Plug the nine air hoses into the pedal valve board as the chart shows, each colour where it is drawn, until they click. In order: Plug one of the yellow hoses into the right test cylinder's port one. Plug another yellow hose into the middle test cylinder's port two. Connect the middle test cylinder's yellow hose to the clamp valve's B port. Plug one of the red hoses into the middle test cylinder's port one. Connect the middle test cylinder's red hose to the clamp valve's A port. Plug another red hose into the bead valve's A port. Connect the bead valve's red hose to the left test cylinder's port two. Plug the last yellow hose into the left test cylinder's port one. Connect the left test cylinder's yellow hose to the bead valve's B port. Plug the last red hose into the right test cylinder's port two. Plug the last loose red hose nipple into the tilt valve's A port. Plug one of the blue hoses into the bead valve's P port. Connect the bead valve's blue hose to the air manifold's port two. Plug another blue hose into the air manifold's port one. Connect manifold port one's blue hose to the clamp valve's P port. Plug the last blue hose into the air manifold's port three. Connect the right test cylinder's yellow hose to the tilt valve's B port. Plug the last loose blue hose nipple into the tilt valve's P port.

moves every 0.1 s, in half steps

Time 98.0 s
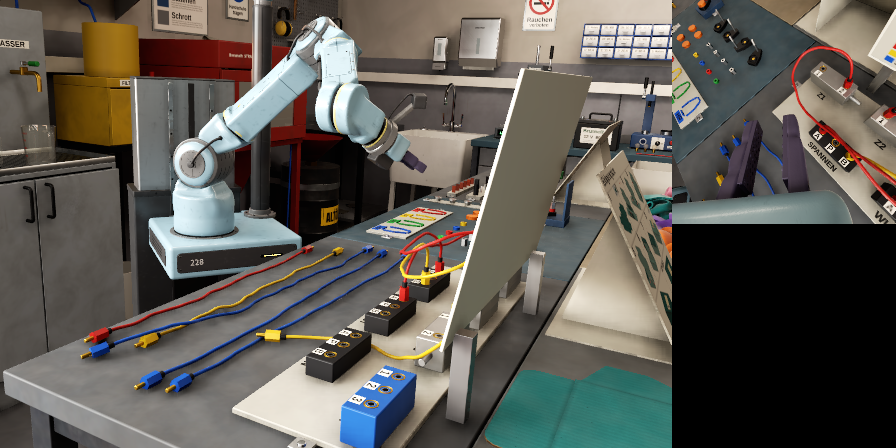C514 R542546525572554544551503414022e493490578

R461514529481422519500
R463518530468424526500
R466522529461426526500
R467526528454430523500
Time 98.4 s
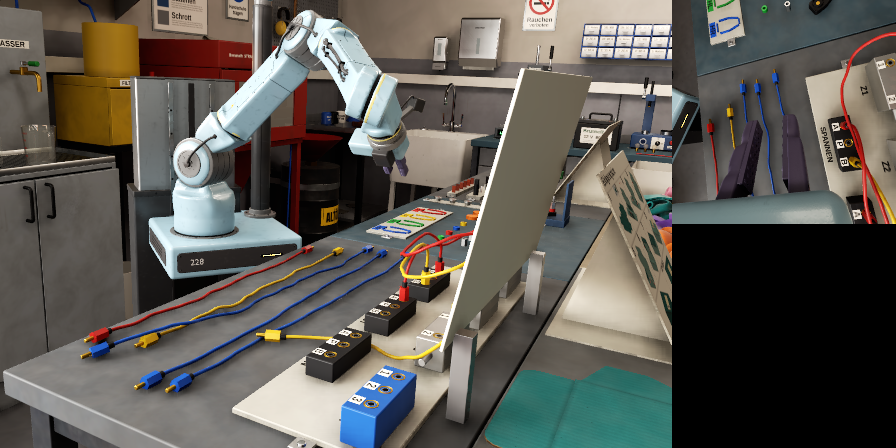C514 R533550532530574561589502454022e488488573

R470528527450430516500e512486554
R472528530449428511500
R473530529448428504500
R472528526449430497500
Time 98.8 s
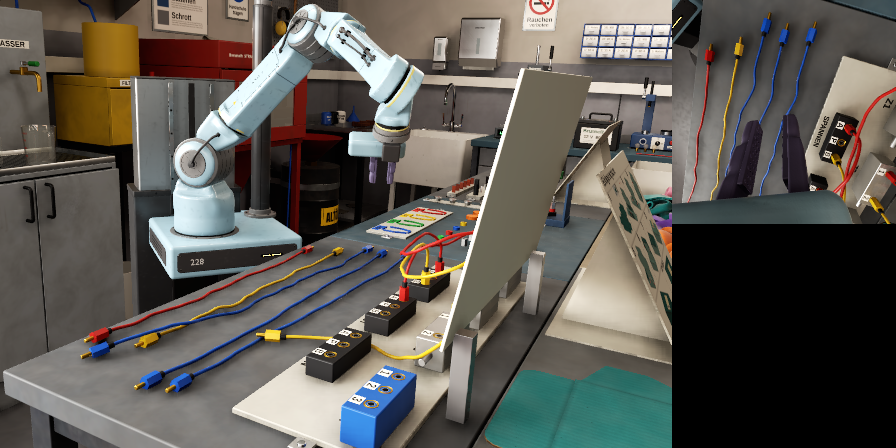C514 R528555537500592540600501497022e488483587

R472528526450434491500
R476528523456436485500e460458578
R476526523460438481500e452460567
R479524523462440477500
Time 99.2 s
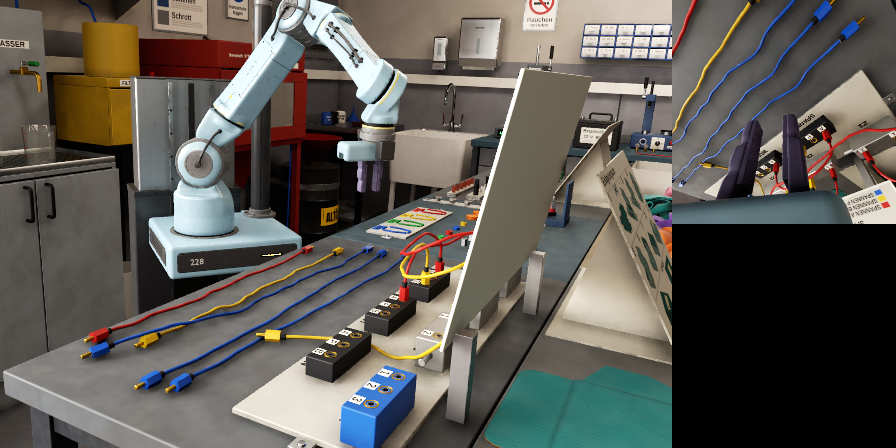C514 R521561543499600502587500550022e480474602

R477524522464442474500
R477522522468446471500
R480520521474452472500
R485514515484464480500
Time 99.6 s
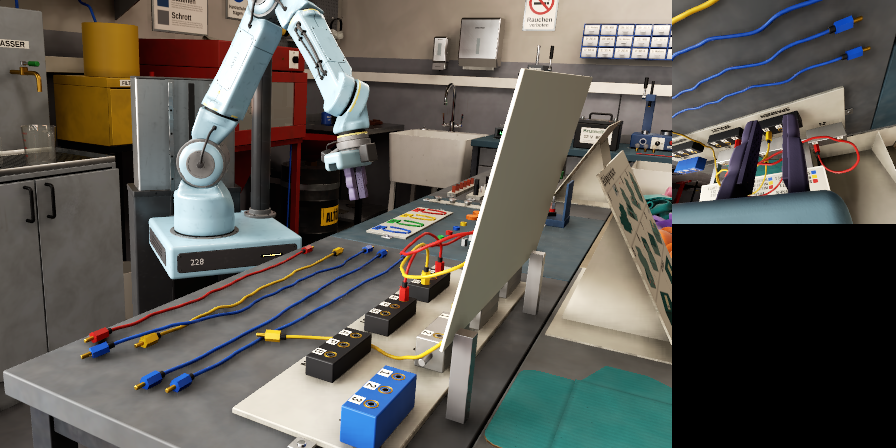C514 R516566547523596483559500580022e463465604

R492510507492478486500
R494508506495482488500
R492506507495484488500
R493506505495484488500
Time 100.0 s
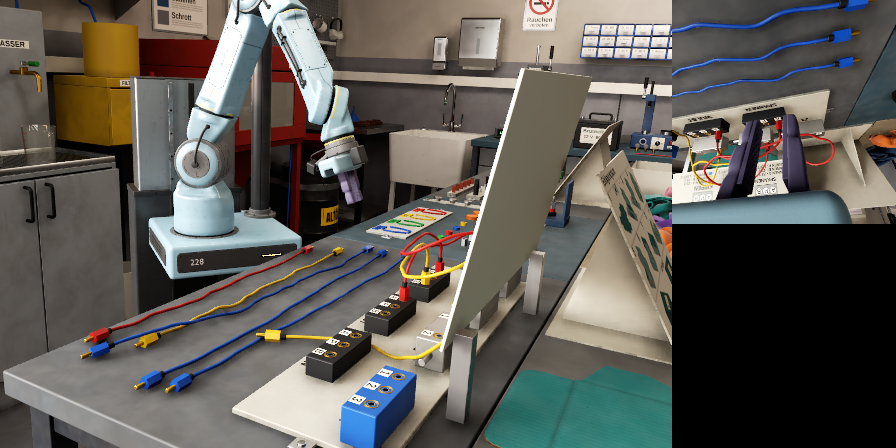C514 R514568549534592483546499589022e456462599

R493506505494484490500
R493506505494484490500
R493506510495482488500
R489508508496476491500
